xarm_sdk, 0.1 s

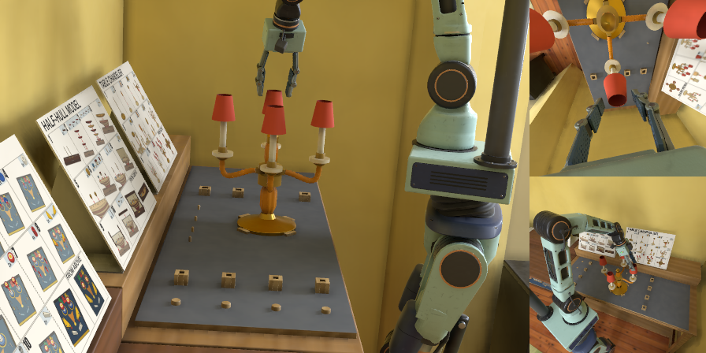R 470 -101 1148, 18 -38 -91, 90 43 0, 62. Base. Camera 8 1759 1418, 24 -94 -26, -96 -26 6
arm.set_servo_cartesian([469.7, -101.1, 1147.7, -179.9, 24.8, 115.6])
arm.set_gripper_position(382)
base.move(0.0, 0.0, 0.0)

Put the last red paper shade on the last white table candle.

arm.set_servo_cartesian([469.8, -111.0, 1180.7, -180.0, 23.4, 115.5])
base.move(-0.2, -0.1, 0.0)
